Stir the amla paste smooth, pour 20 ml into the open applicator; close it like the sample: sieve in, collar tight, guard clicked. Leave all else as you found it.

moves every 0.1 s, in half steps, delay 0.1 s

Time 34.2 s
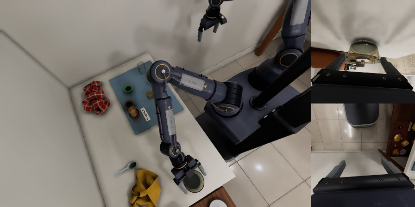C564 R562681446500600500416500445110e633595428 L528712244547567443578500563110e492633345

hold
hold
hold
hold
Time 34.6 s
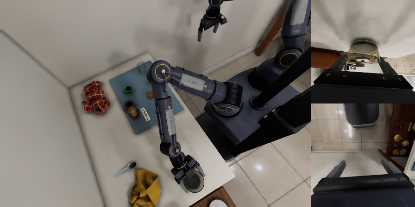C564 R562681446500600500416500445110e633595428 L528711244547567443578500563095e492633345

hold
hold
hold
L502494500
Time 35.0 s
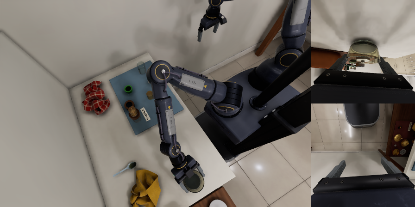C564 R562681446500600500416500445110e633595428 L528711244547567443578500563095e492633345

L500488502
L498480510500502500500
L494474522500504500500
L487468540500508500500
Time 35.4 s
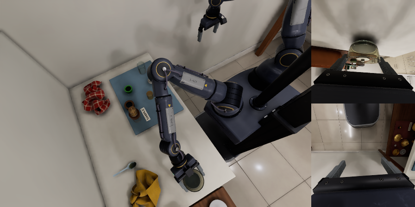C564 R562681446500600500416500445110e633595428 L527709246547567442578500562095e493631347

L479466556500510500500
L473470572500512500500
L469472585500514500500
L467476591500516500500
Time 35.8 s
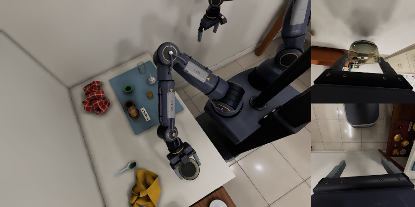C564 R562681446500600500416500445110e633595428 L521702259541567439583500556095e500626361

L466478595500516500500
L464478597500516500500
L464480597500516500500
L464480597502518502500
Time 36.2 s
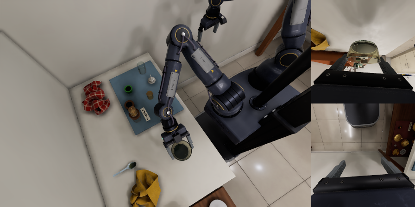C564 R562681446500600500416500445110e633595428 L513698280534567434589500545095e514624382

L466482597504518502500
L466484597506516502500
L462484599508516502500
L460484601510516504500
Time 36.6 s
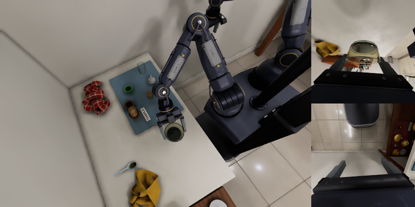C564 R562681446500600500416500445110e633595428 L504694303523570433595500532095e537623399

L462486599510516504500
L464488599512518502500
L462488603512518502500
L462488601512516502500
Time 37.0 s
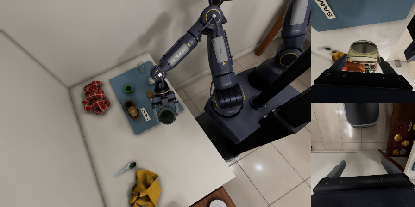C564 R562681446500600500416500445110e633595428 L496691325513576436598500520095e550621402

L462488599512516502500
L462490601514518502500
L462490601514518502500
L462490601514518502500
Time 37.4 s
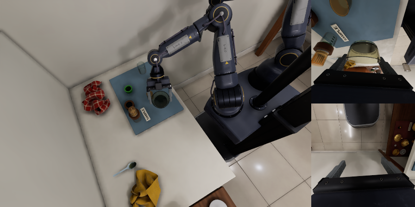C564 R562681446500600500416500445110e634595428 L489689344505581442600500509095e556619402

L464490601514516500500
L464490603514516500500
L464490599514516500500e494504502
L464490603516518500500
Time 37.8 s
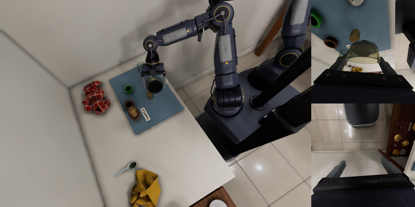C564 R562681446500600500416500445110e634595428 L480687368498587451600500495095e557618402

L464490601516518500500
L464490601516518498500
L466490599514516498500
L464492601514516498500
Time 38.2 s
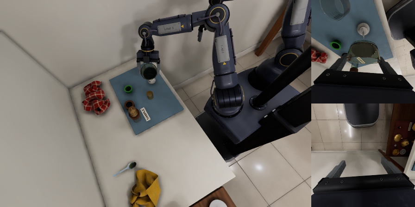C564 R562681446500600500416500445110e634595428 L472685390493592461598500482095e552619401

L464494601516518498500
L466496599516518498500e454524503
L467500593516516496500e452532505
L473504580512514496500e452530503
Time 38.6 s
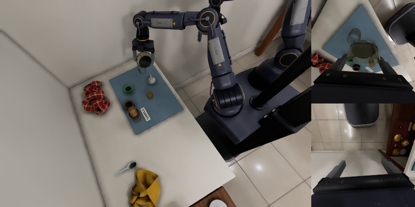C564 R562681446500600500416500445110e634595428 L465685409491595470596500471095e546622402

L479506562510510498500e458526501
L487504542508506500500
L490504526506504500500
L496502512
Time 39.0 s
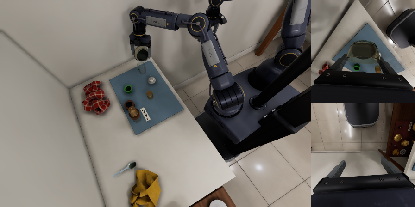C564 R562681446500600500416500445110e634595428 L460686422491597477594500465095e537627402

L500500502
hold
hold
hold
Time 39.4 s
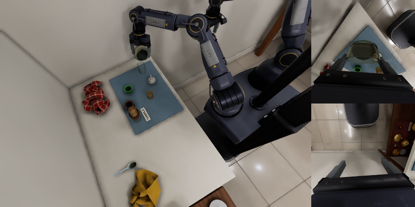C564 R562681446500600500416500445110e634595428 L460687422491597478593500465095e537628402

hold
hold
L500496496
hold
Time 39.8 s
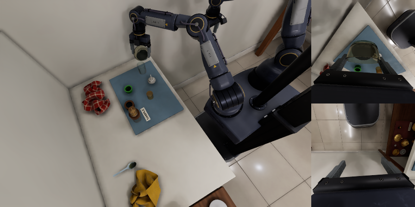C564 R562681446500600500416500445110e634595428 L460687422491597478593500465095e537628402

hold
L502498500
hold
hold
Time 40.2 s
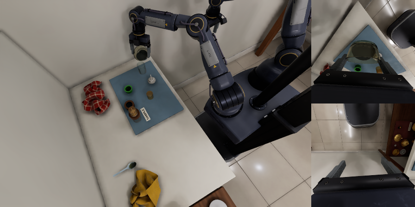C564 R562681446500600500416500445110e634595428 L460687422491597478593500465095e536628402

hold
hold
hold
hold
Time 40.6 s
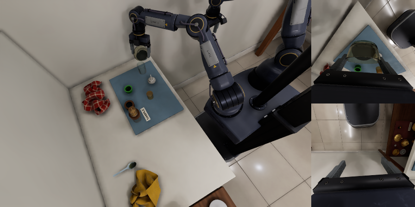C564 R562681446500600500416500445110e634595428 L460687422491597478593500465095e536628402

hold
L504498498506502498500
L504500498512502494500
L502502498520500492500
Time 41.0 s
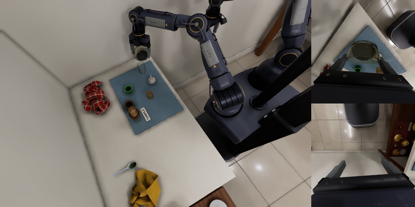C564 R562681446500600500416500445110e634595428 L460687422493598482593500464095e536626401

L500504498528500490500
L500504496532500487500
L500504494532500487500
L500504494528500490500
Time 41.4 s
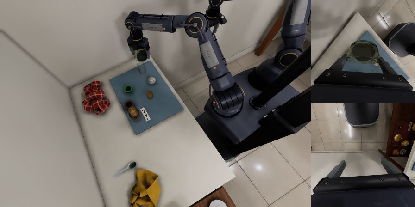C564 R562681446500600500416500445110e634595428 L460688422500600500593500464095e534622397

L500502494524500492500
L502498496520500492500
L500498496518500494500
L502496496518500494500
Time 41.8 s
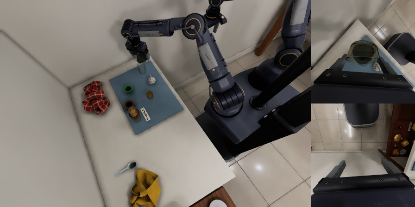C564 R562681446500600500416500445110e634595428 L459689421507598518593500464095e530617390

L502496494518500494500
L500496494514500494500
L500496498510500496500
hold
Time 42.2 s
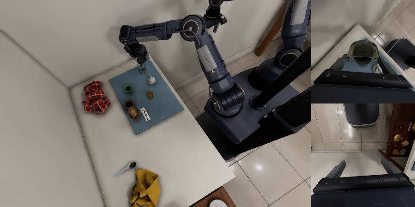C564 R562681446500600500416500445110e634595428 L459689420511596527593500464095e528615387

hold
hold
hold
hold
